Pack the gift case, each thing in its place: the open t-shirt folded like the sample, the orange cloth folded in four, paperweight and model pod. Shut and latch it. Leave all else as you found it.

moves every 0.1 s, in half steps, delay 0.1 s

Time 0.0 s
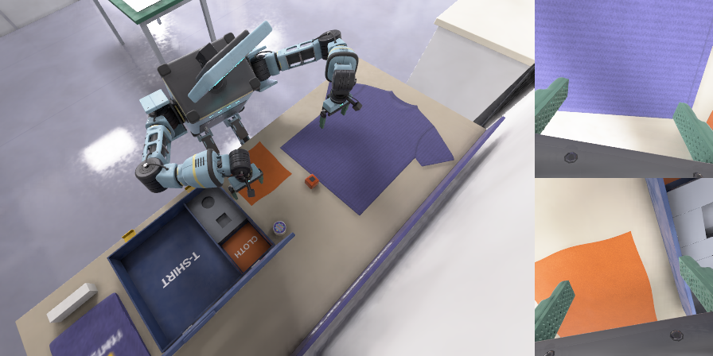C563 R469728350501600500418501443110e392685345 L559715424500600499418500443110e559681499

hold
R493496495500502500500
R481490487497506500500
R469484480494512500500
R459478472492516499500
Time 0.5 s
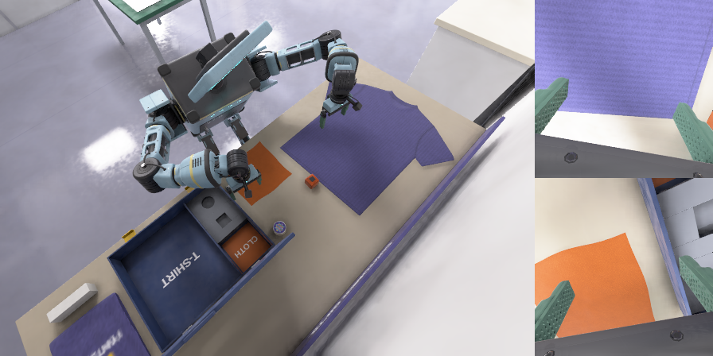C563 R464726347501600497415499448110e388684345 L559715424500600499418500443110e559681499

R450472464490520501500
R442468458489522499500
R435466456489524499500e439480503
R433464455487524501500
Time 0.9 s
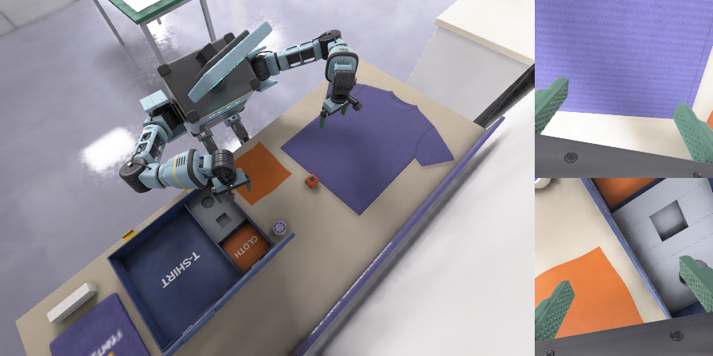C563 R451719337500599489407496464110e377681345 L559715424500600499418500443110e559681499

R433464455487524501500
R433466455487526501500
R433466455487526501500
R433464455489524499500
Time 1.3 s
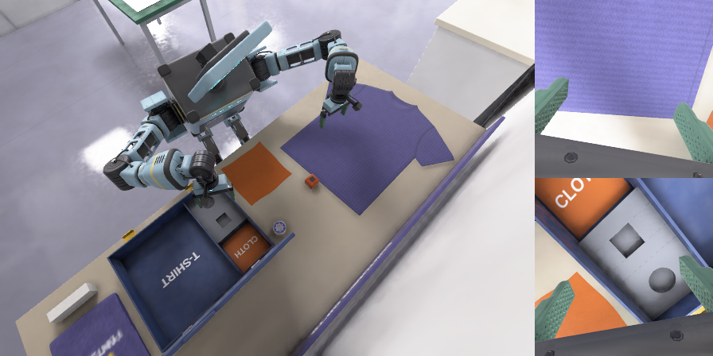C563 R436711327497598479402494483110e365679346 L559715424500600499418500443110e559681499

R433464455489524499500e452488513
R433464455487526501500
R432464456487526501500
R432464456487524501500
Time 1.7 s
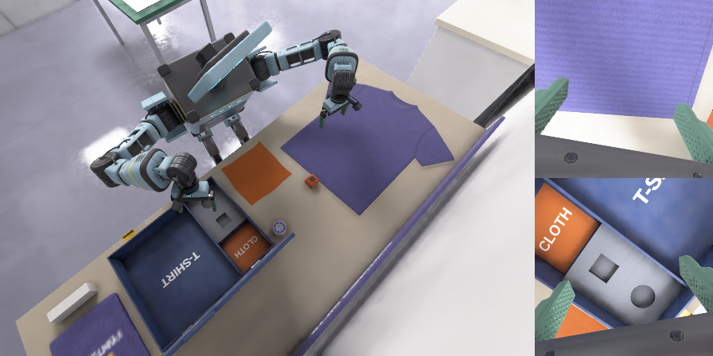C563 R422703317493596472400494502110e355677348 L559715424500600499418500443110e559681499

R433466455487524501500
R433464455487526501500
R432464456487526501500e469492514
R433464457486524499500e472490514
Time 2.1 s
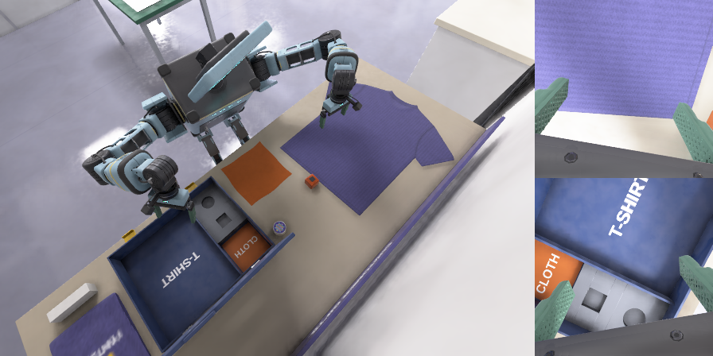C563 R409696309488593465402495519110e348676351 L559715424500600499418500443110e559681499

R433464457486524499500e475496511
R432464456487524501500e480498510
R437468459487522501500e485496508
R446472465490520501500e490494506
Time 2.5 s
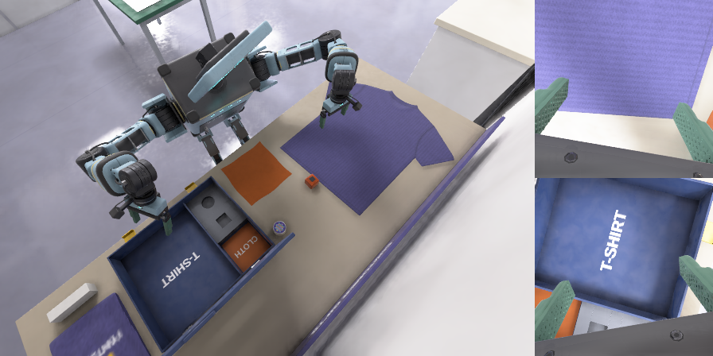C563 R394689299482590459407498537110e344675353 L559715424500600499418500443110e559681499

R456476472492516499500
R467482478493512501500
R480490486496508501500
hold
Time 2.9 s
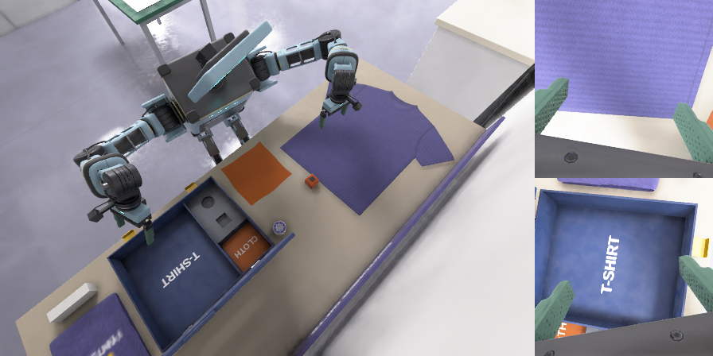C563 R387685294478588457411500546110e342675354 L559715424500600499418500443110e559681499

hold
R497500500
R483502499500496500500
R465504496503490500500
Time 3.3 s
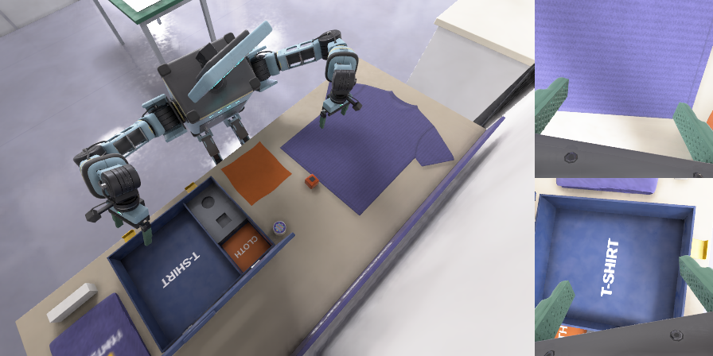C563 R385685294478588457411500545110e341675354 L559715424500600499418500443110e559681499

R445504495504484499500
R430506493506480498500
R421508492506478498500
R418508492506478500500e458536516
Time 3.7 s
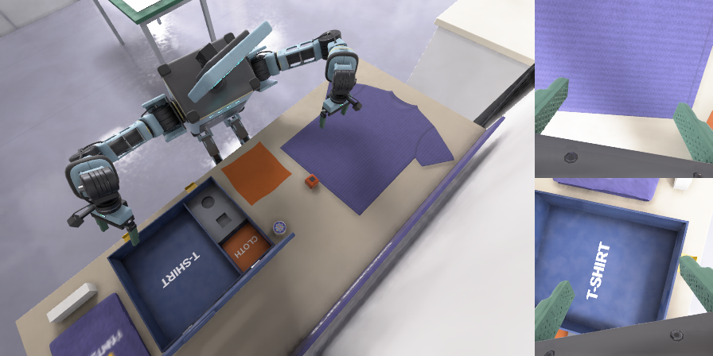C563 R369686292486590458405499530110e331681358 L559715424500600499418500443110e559681499

R417508493506478500500e462538515
R417510493507476499500e465530518
R417508490507476499500e469526519
R416508492506478500500
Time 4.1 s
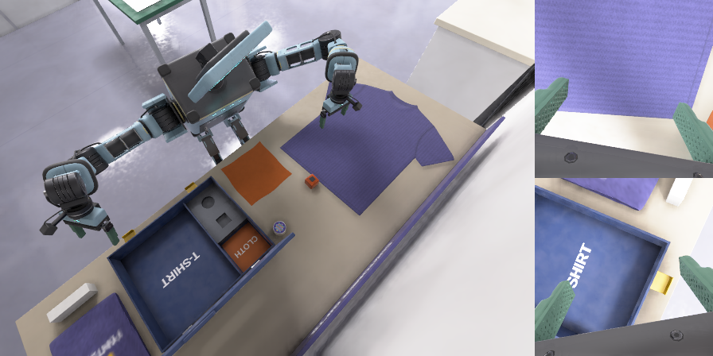C563 R353688290493591460401499514110e324688361 L559715424500600499418500443110e559681499

R417508493506478500500
R417508493507476499500
R417508493507476499500
R417508493506478500500
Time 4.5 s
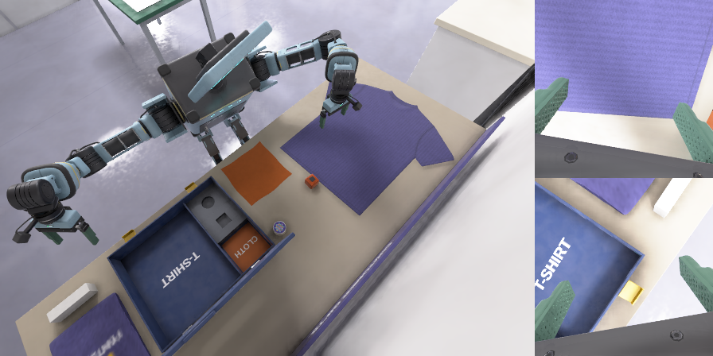C563 R334690289501593464400499496110e320690364 L559715424500600499418500443110e559681499

R421506492506478500500
R425506494506480500500e509496492
R441506496503484500500
R458506497503488500500
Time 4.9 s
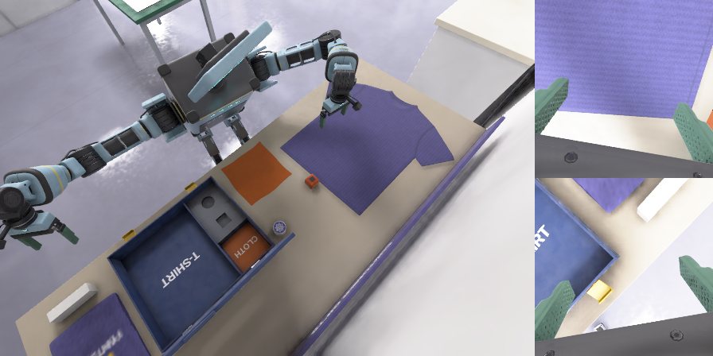C563 R317691287507594468402501480110e321689364 L559715424500600499418500443110e559681499

R477502499501494502500
hold
hold
hold
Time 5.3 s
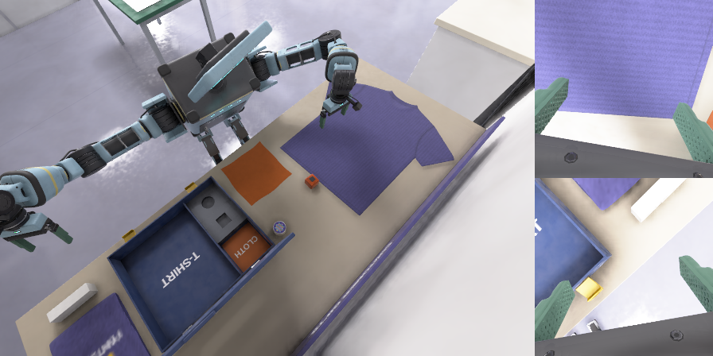C563 R315692287507595468402500478110e321688363 L559715424500600499418500443110e559681499

hold
B500501500
B499503501
B498507502
B498510502
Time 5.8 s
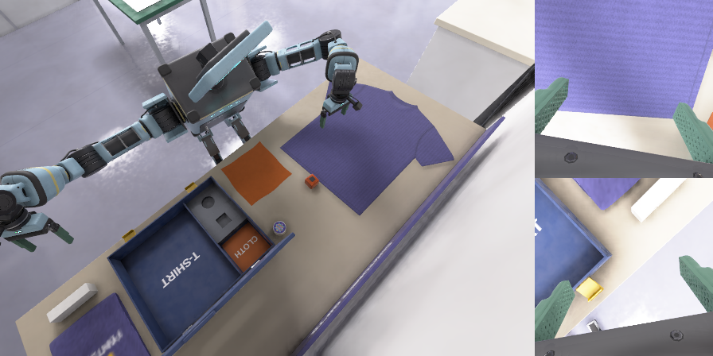C563 R317692288507595468402500478110e322688364 L560715426500600500418500443110e560681501

B497514503
B497517504
B496520505
B495523505
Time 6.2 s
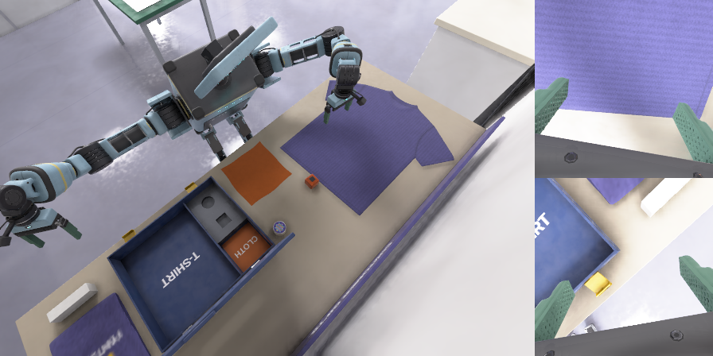C563 R325692292507595469403500477110e329688368 L567715434500600500419500442110e565681508

R500498500 B494526506
B494528507
B493531507
B493533507
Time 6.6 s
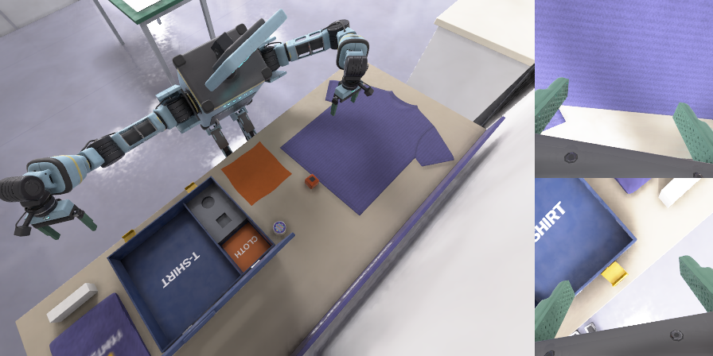C563 R336692299508595469403500475110e340688376 L575715445500600499420500440110e573681520

B492535508
B492536509
B492537509
B492538509
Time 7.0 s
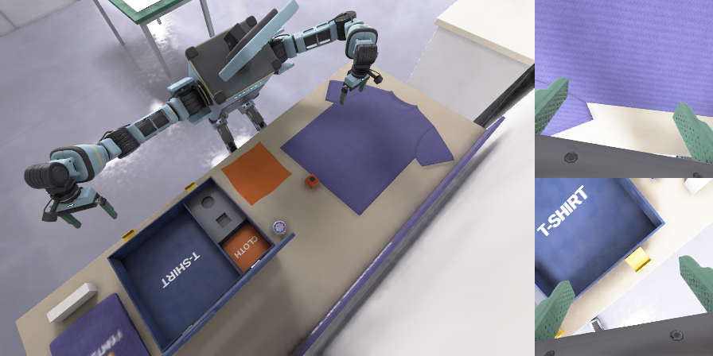C563 R354692310509595469404500472110e353688386 L588715463500600499421500438110e583681536

B492538509
B491538509
B491538509
B492538509
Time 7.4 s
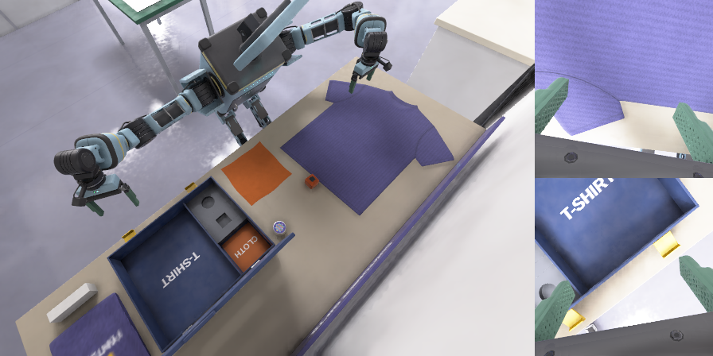C563 R368692320510595469405500470110e367688397 L599715478500600499423500436110e593681553

B492537509
B492536508
B492534508
B493533508
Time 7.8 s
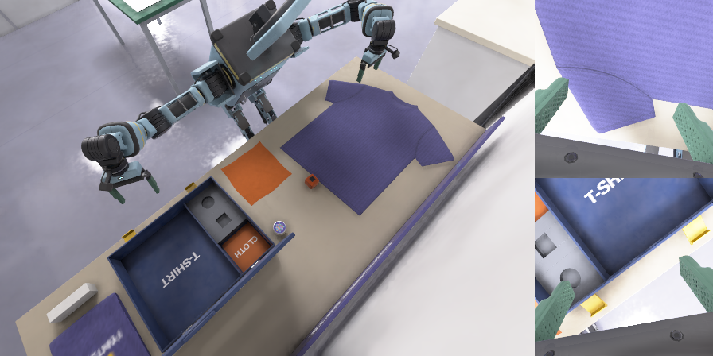C563 R383691331510595469405500468110e381688408 L610715495500600499425500434110e602681570

B493531507
B494529506
B494527506
B495524506
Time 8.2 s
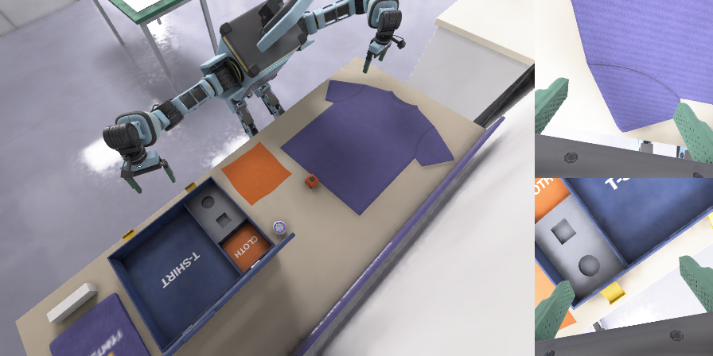C563 R397691341511595470406500465110e391688417 L619715510500600499426500433110e609681583

B496520505
B496517504
B497514503
B498511503
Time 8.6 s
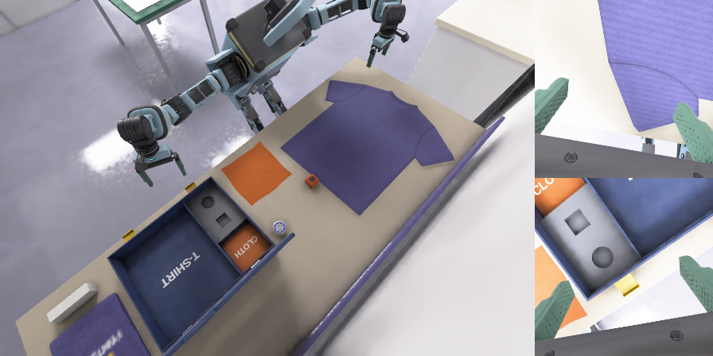C563 R403691346511595470407500464110e397688422 L624715517500600499427500432110e613681592

B498508502
hold
hold
hold
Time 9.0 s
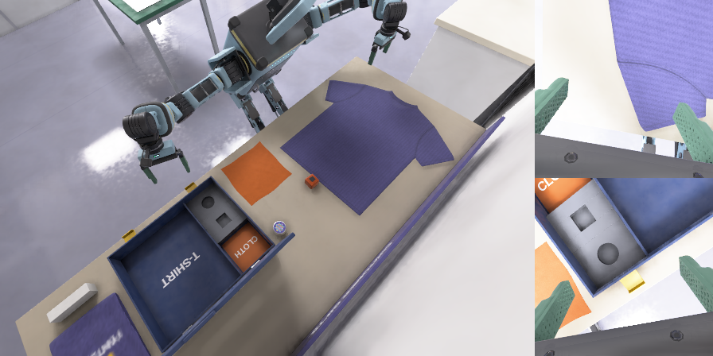C563 R404691347512595470407500464110e399688424 L625715520500600499427500432110e614681594

hold
hold
hold
hold
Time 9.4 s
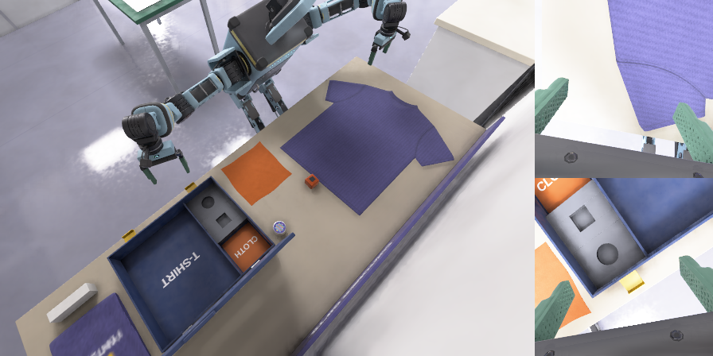C563 R404691347512595470407500464110e399688424 L625715519500600499427500432110e614681594

hold
R515500511500498500500 L490500501
R531500520500498500496 L480500504500500500495
R544502528501496502500 L473500505
R554502535503494500496e481510514 L467502505500500500491
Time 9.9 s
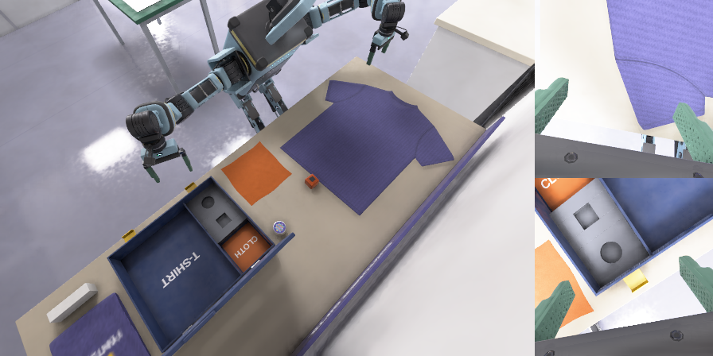C563 R410692351511595470407499462106e397691425 L621715520500600499427500432105e614681595

R565504541503494500500e478504517 L459502504
R572508549503494500496e479506516 L453504507500500500495
R579512553503492500500 L451506508
R586514555503490500495 L450508510501500502495
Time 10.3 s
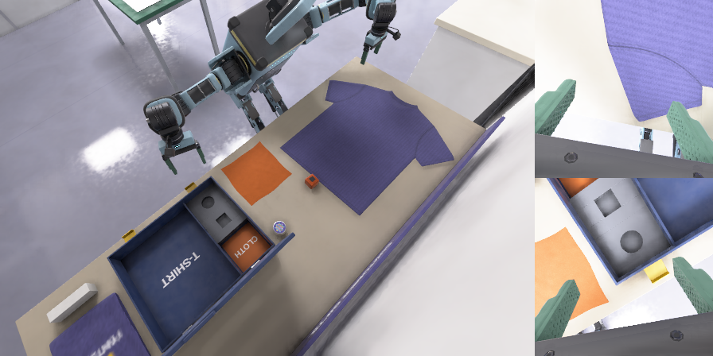C563 R424693360512595472409499459098e392692427 L613716521501600499427500431096e613681597

R586518555503490500500 L450510507
R584520554503492500496 L451512505500500500495
R582520553504492499500 L453512507
R582522553504490499496e511508488 L454514508498500501496
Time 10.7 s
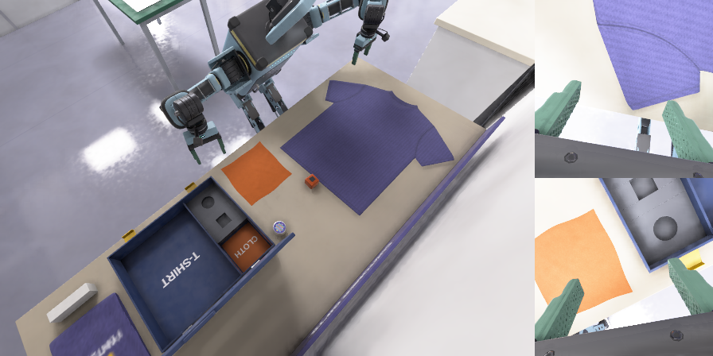C563 R444697374513596474412499452089e392694427 L601719523501600500427500431086e613681597

R577526552503490500500e514508488 L458516507
R577530552504490502496e515500490 L460516506501500502495
R575528549503490500500 L463518506
R573532547503492500495 L466518506500500500495e504510499
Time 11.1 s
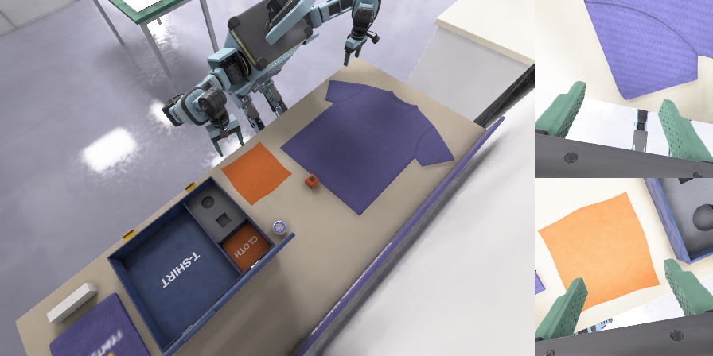C563 R459703384513596477416499446081e396694425 L593722524500600500427500431077e613681597

R571534547503492500500 L470518505e505512496
R571536547503490500496 L473520505501500502495
R567538545503490500500 L474522504
R564538542503492500495 L476522506500502500495
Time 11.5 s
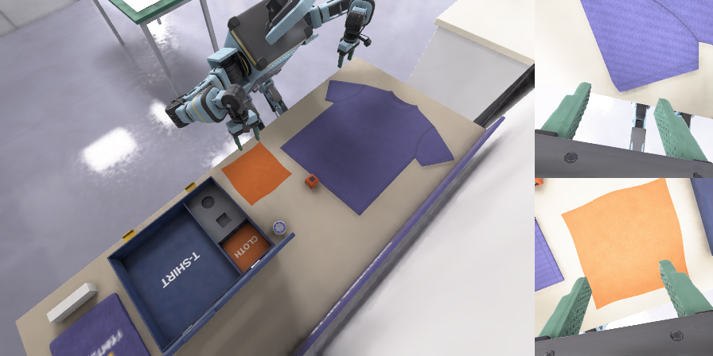C563 R474711394514597480419499441072e401693421 L586726525500600500427500431067e614683596

R562538544503492500500 L478522506
R561540542503490500496 L483522505498500501496
R560542541504490502500e535496482 L486524505
R560542541504490502496e541492483 L488526505500500500497
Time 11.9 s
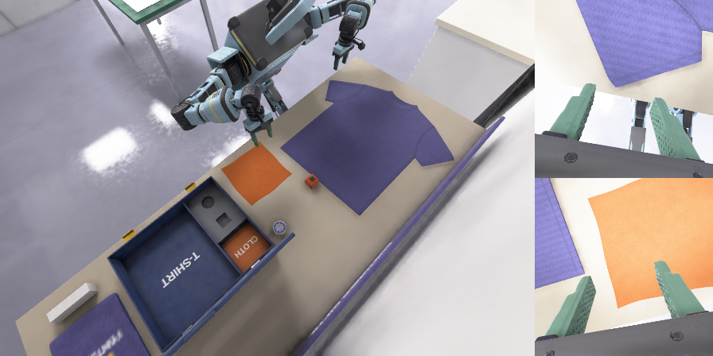C563 R488719404514597482423499436063e409693417 L582731526500600500427500432058e615685596

R557542541504492502500 L490530504
R554546540505494503495 L490534504500500500497
R548554540508496506500 L490538504
R543564540512498511496 L493540504501500502497
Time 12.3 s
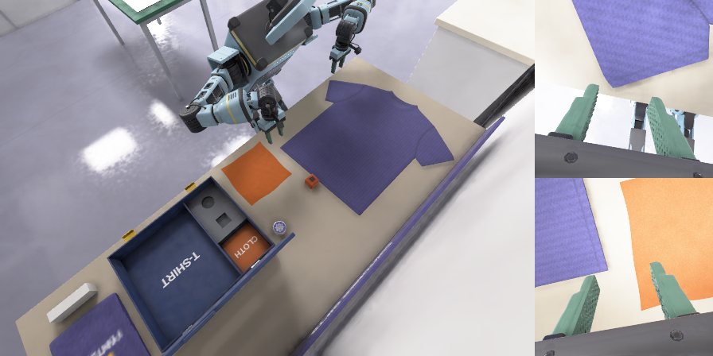C563 R500729413512598487427500432054e420693413 L579738527500600500427500432052e615687595

R539568538512500511500 L493540504
R533566535511500509500 L494538502e503508500
R525560531509500508500 L497534503
R521552527508500506496 L498530501497500500497
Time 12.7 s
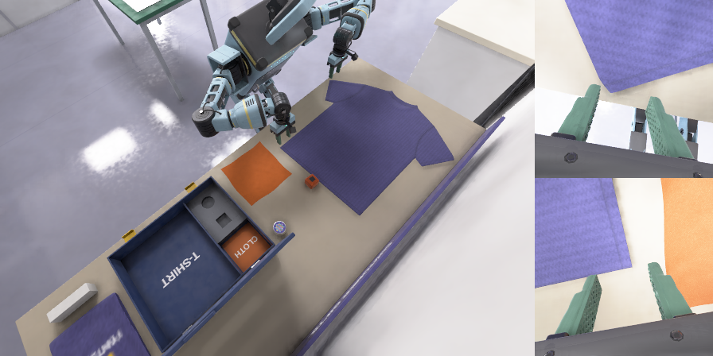C563 R508744421504600495427500432050e431697410 L578747528500600501427500432049e616690595

R517542520507500505500e529506496 L498526501
R513530515504500505500e524504497 L500518500500500500500
R507518508503500503500 L500510500
hold
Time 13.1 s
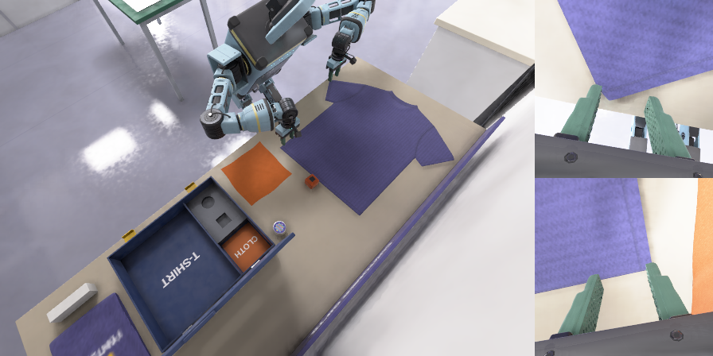C563 R511752425500600499427499432046e436699410 L578752528500600500427500432046e616692595

hold
hold
R498508501 L500508500
R498518501 L500518497
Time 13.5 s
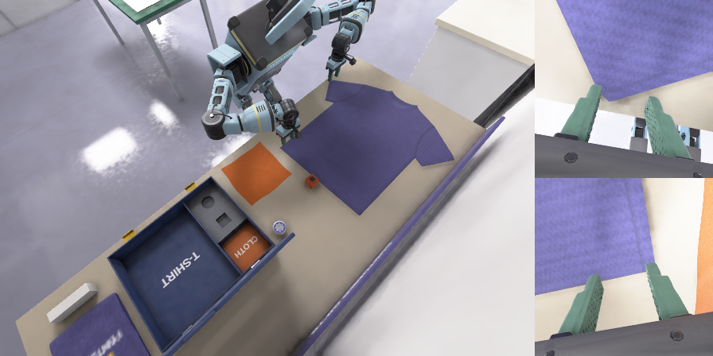C563 R511753425500600500427500432046e435699410 L578752528500600500427500432046e616692595

R498524501 L500524497
R498526501 L500524497
R497526503 L500526497
R497526503 L500526497
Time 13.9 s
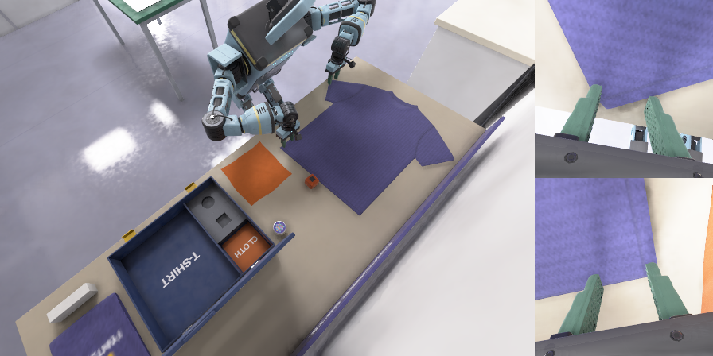C563 R511758425500600500427500432046e435701410 L578758527500600500427500432046e617695593

R497524500 L500524497
R497522500 L502520499
L500512500
hold
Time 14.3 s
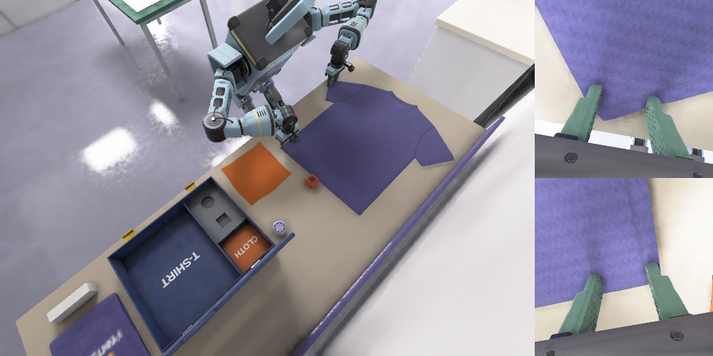C563 R510762425500600500427500432046e435703410 L578762527500600500427500432046e617697593

hold
R501508502501500502495 L500506500500500500495
R501508502501500502490 L500506500500500500490
R503508503 L499506498
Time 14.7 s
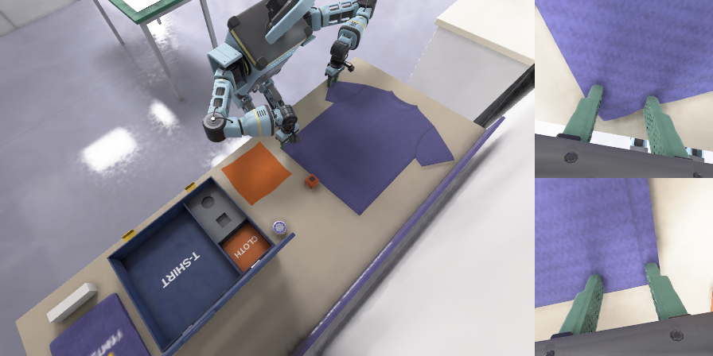C563 R511762426500600500427500432036e435703410 L578762527500600499427500432036e617697593

R501508502500500500495 L499506498501500502495
R503508503
R503508503501500502495 L500506500503500500495
L499506498
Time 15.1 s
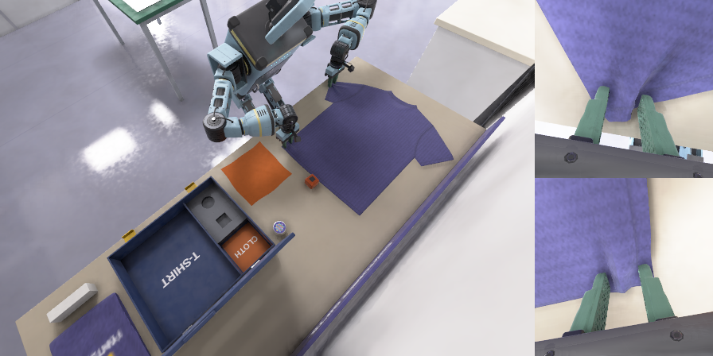C563 R511762426500600500427500432026e436703409 L578762526500600500427500432027e617696592

R501508502501500502495 L499506498500500500495
R503508503
R503506503500500500495 L500504500500500500496
R503506503
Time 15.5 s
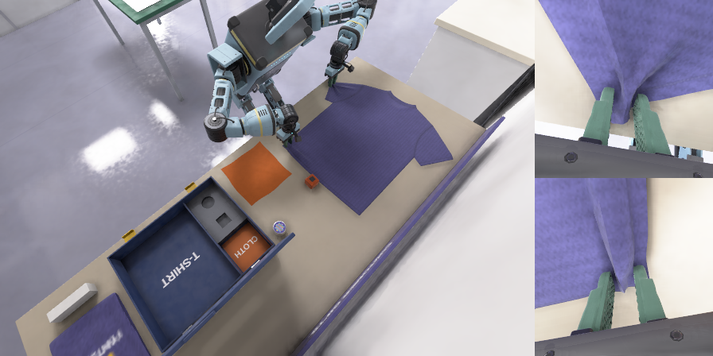C563 R512762427500600499427500432017e436703409 L578762526500600500427500432018e617696592

R503506503501500502496 L500504500500500500494
L499504498
R503506503500500500493 L499504498501500502494
R503506503500500500493 L497504500503500500494
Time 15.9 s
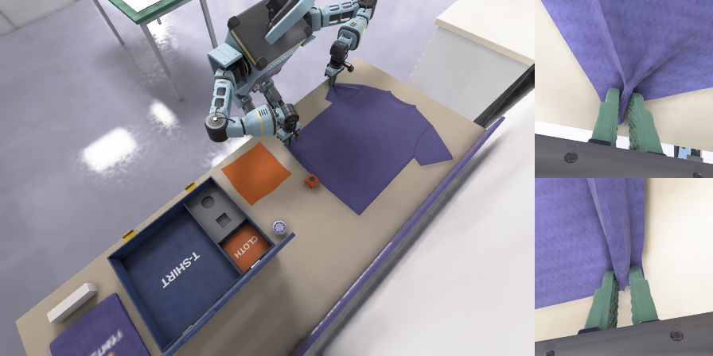C563 R512762427500600499427500432005e437703409 L577762526500600500427500432005e617696591

R503506503
R503506503 L500504500500500500500
L500504500
hold
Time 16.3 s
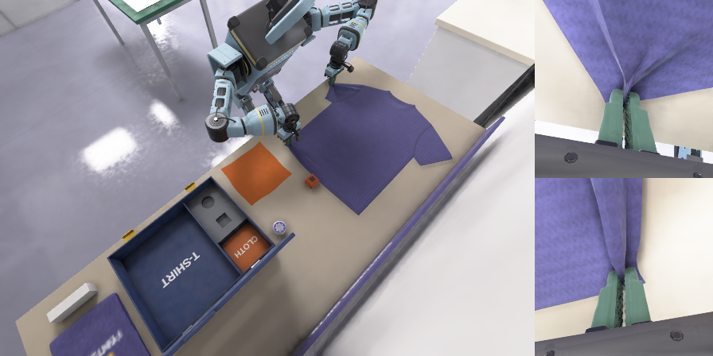C563 R513762427500600499427499432005e438703409 L577762526500600500427500432005e617696591

hold
R501502502503500500500 L502496499
R501496502 L503486497
R502492499501500502500 L503476495
R502486496501500502500 L505470493499500498500
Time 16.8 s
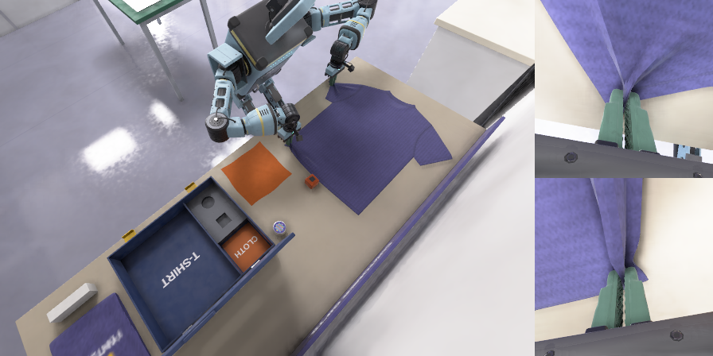C563 R513761427499600500427500432004e438703409 L578758525500600500427500432005e617695591

R505482496e506486500 L508466491e497478500
R506480495501500502500e508482501 L512462489
R508480493503500503500 L515456484499500498500
R508478491 L518452481
